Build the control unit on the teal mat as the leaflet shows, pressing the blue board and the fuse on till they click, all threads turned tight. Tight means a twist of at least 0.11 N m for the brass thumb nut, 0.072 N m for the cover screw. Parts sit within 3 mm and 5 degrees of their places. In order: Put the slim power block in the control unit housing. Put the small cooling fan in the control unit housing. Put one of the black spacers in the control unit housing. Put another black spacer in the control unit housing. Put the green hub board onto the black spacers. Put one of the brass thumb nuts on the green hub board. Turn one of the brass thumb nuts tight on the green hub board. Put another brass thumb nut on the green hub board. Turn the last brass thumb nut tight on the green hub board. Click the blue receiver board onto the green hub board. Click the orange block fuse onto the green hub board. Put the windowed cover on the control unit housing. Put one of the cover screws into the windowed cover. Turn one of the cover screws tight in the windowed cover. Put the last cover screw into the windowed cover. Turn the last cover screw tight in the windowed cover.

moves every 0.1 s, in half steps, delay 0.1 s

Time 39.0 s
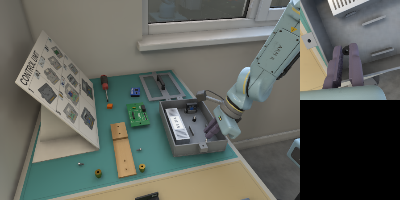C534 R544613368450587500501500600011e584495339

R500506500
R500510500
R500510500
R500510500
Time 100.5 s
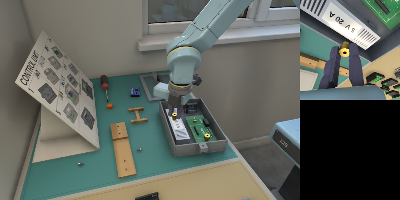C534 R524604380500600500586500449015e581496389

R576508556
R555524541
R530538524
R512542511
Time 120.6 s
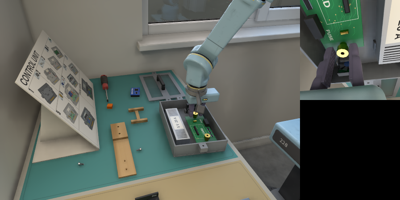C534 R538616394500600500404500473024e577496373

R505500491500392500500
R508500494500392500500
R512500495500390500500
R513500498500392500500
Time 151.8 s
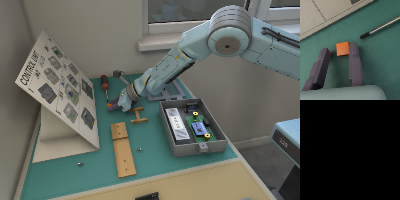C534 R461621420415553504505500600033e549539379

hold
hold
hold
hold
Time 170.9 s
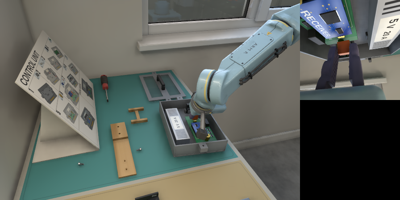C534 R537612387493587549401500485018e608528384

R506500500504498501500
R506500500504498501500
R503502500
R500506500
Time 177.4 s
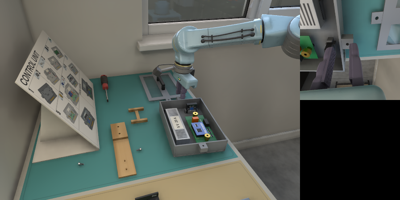C534 R528608418494600498470500595025e607545391

R484498539498548520500
R484498542500548521503
R486498543503548521500
R486498543504548522500
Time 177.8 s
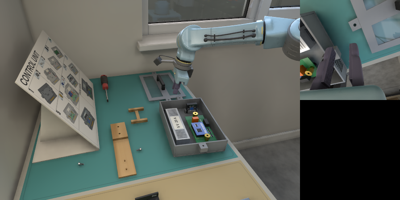C534 R525608426478598501506500600025e609547393

R484498542505548521500
R487498545507548519500
R486496543510546519500
R487496545512548519500
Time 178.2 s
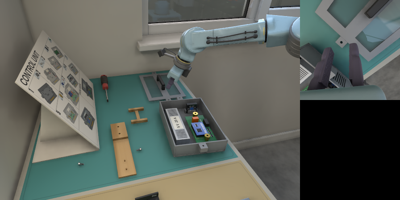C534 R521608436466593515542500591028e610545393

R488498543515548516500
R488498543514548515500
R489498546515548513500
R490498547518548513500
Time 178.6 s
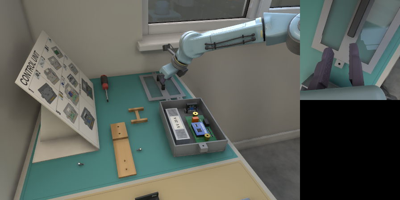C534 R519607446464586537571500570028e606542389

R491498543520548510500
R493498542519546509500
R492502539517540505500
R495508533516534503500
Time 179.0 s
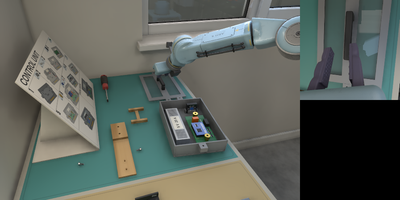C534 R517606456473577558591501541028e596545383

R497520519511524502500
R499528510507514501500
R500522506
hold
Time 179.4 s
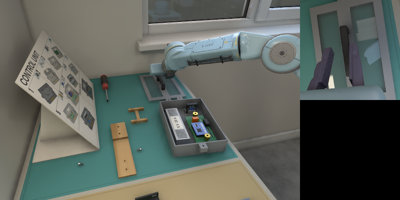C534 R516609460483571568597501524028e588554379

hold
hold
R499512501
R497522500
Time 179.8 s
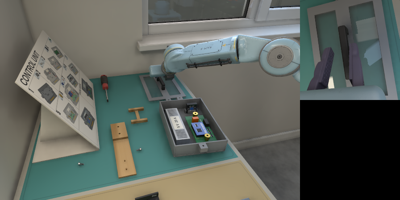C534 R516611461484571569597500523028e588555379

R496526499
R497518500
R499512501
hold
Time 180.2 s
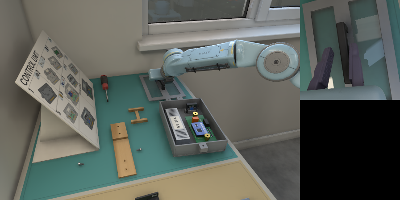C534 R516616461484571569597500523028e587559379

hold
R499498499500500500472
hold
R500500500
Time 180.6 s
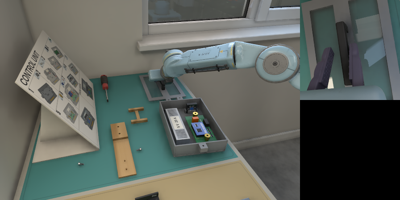C534 R515616461484571569597500523026e587560379

hold
hold
hold
hold
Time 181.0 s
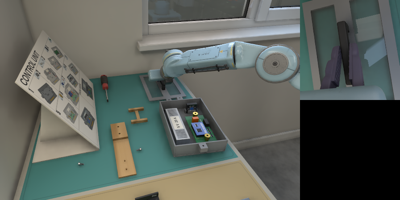C534 R515616461484571569597500523013e587560379

hold
R501474501
R501446499
R503420484
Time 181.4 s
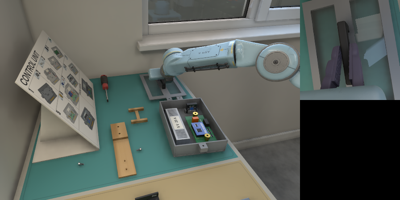C534 R515613461484571569597500523013e587559379

R506418466
R512434447500502500500
R519464431
R519484415500502500500
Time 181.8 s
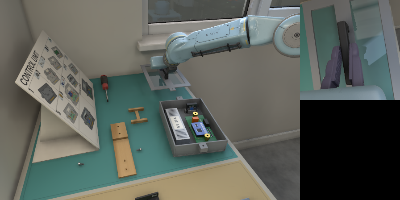C534 R518598452484571569598500522013e590540376

R525490399500504500500e508410449
R532496389e506416442
R531500383500504500500e503424433
R531500381e500434431
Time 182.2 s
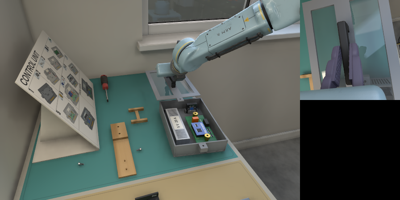C534 R524597431485570569598500520013e593521365

R530500382499502499500e500442431
R533502382499504499500e500448431
R531500383e500456433
R529502389501504499500e501464439
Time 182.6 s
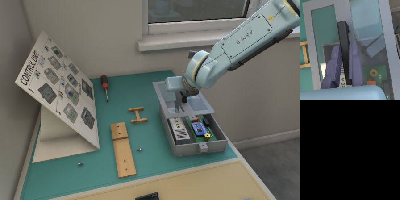C534 R531597405487571569598500518013e593507350

R524504404
R517514432500502500500
R510528461
R502532483
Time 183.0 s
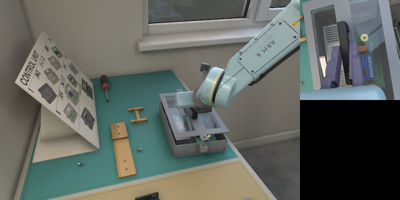C534 R536599387488570570599500516013e593501339

R500520494
hold
hold
hold
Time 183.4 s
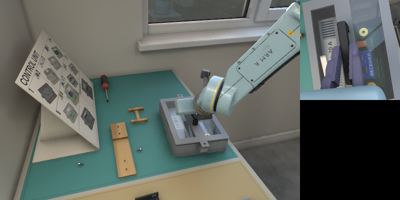C534 R536603386489571570599500516013e591503338

hold
R499500501499502501500
hold
R500502500
R500502500
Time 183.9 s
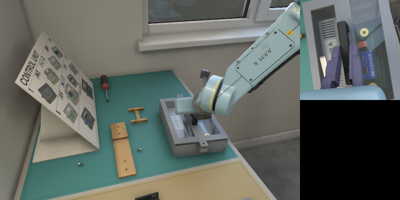C534 R536603387489571570599501515013e591503338

R500504500
R500506500
R501508499
hold
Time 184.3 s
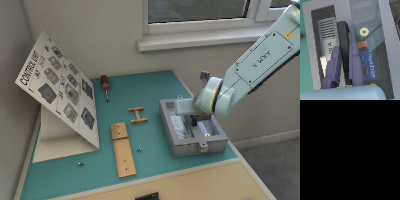C534 R536604387489571570599501515013e590504338

R500504497
hold
R500498500
R500498497
